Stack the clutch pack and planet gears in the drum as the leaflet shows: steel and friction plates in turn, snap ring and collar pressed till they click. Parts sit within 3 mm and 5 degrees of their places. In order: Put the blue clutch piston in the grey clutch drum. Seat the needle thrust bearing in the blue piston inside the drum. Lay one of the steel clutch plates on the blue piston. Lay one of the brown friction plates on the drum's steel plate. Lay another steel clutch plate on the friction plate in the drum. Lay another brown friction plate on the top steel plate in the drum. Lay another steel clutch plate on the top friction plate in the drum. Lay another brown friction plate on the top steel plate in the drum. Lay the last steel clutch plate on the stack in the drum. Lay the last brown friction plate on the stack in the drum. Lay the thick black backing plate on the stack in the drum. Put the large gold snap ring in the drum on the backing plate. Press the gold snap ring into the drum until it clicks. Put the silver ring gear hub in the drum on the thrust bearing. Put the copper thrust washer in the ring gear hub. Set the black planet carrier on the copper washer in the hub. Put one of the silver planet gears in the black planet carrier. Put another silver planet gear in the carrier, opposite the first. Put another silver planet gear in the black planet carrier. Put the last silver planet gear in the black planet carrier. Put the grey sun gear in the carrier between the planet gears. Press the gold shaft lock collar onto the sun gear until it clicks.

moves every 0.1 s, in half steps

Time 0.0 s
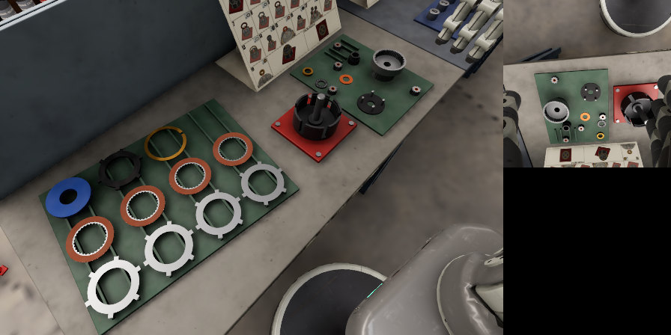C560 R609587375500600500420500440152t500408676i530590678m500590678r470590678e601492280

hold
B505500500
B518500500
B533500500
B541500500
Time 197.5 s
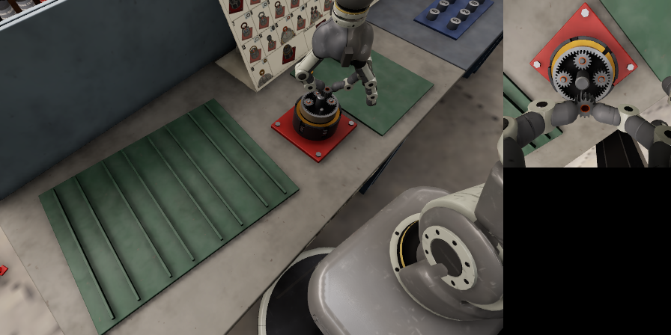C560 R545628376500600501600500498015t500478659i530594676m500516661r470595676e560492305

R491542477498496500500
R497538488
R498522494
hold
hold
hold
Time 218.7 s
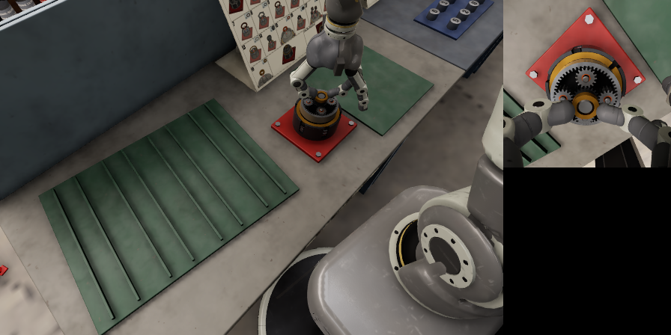C560 R543637380500600500600500500023t500474660i530595677m500520661r470594677e557496314

Rt500514492m500477487
Rt500505497m500492496
Rt500499500m500501500
Rt500498500m500502500
R500496498t500496500m500504500
Rt500494500i500505497m500507500r500506497
Rt500493499i500517491m500510499r500517491
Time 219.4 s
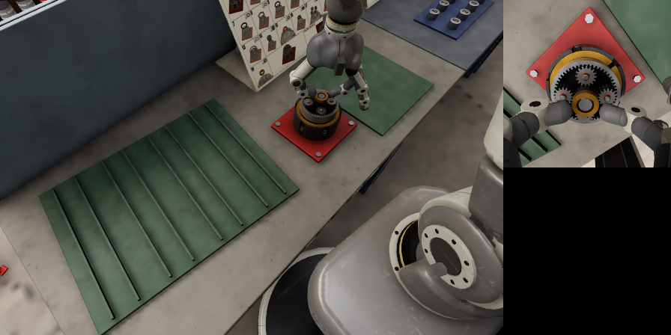C560 R543637380500600500600500500029t500471659i530596676m500524662r470595676e557495313

Rt500495499i500521488m500507499r500523486
Rt500498499i500520487m500504499r500521486
Ri500513490r500514489
Ri500509492r500508493
Rr500505496
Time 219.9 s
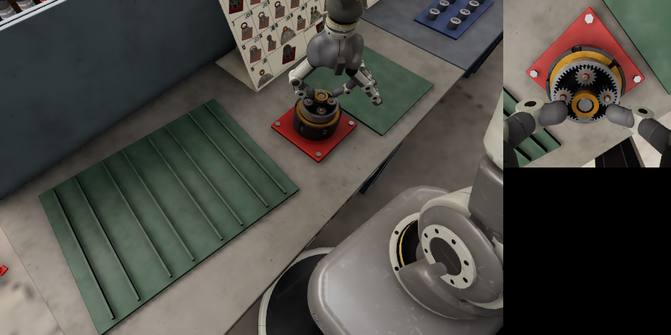C560 R543637380500600500600500500040t500467658i530621660m500531660r470622659e557496313

R500498500i500504496
R500486500i500503497
R500470500t500497500m500504500
R500452500t500493506m500512512
R500440500t500484516i500503497m500515516
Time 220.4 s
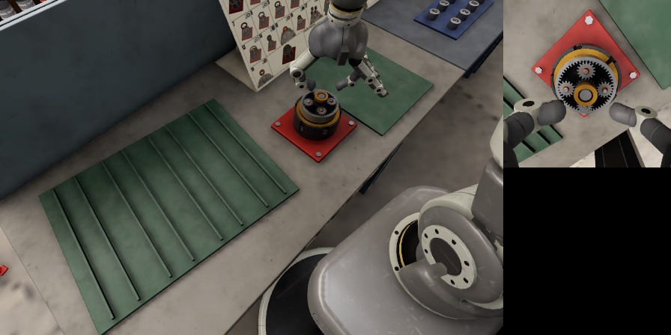C560 R543630380500600501600500500047t500465659i530619662m500535663r470624657e558494309

R500432500t500478517m500521515
R500432500i500503497
R500444500i500503497
R500462500t500495501i500503497
R500482500t500499499i500503497
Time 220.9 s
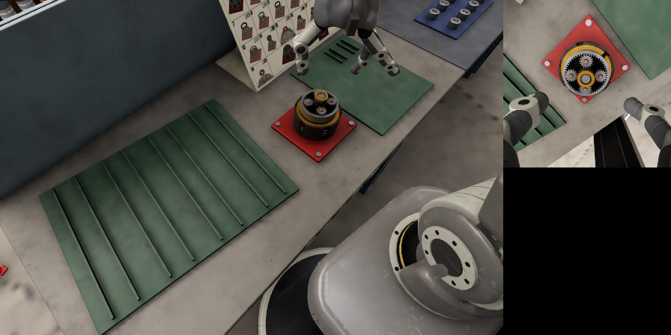C560 R543614379500600501600500500091t500441677i530617664m500555678r470624657e561490299

Ri500504496
hold
Ri500506495
hold
hold
Ri500505496
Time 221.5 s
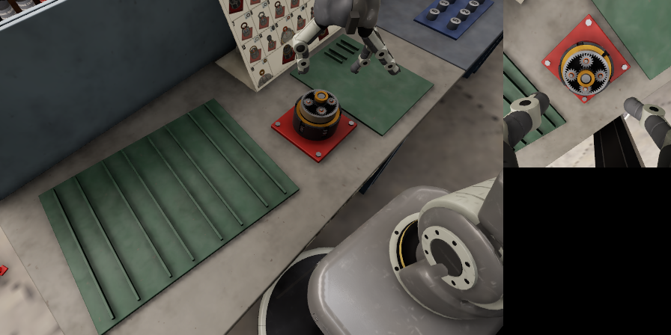C560 R543614379500600500600500500090t500442676i530618663m500555678r470624657e561490299

Ri500505496
Ri500505496
Ri500505496
hold
hold
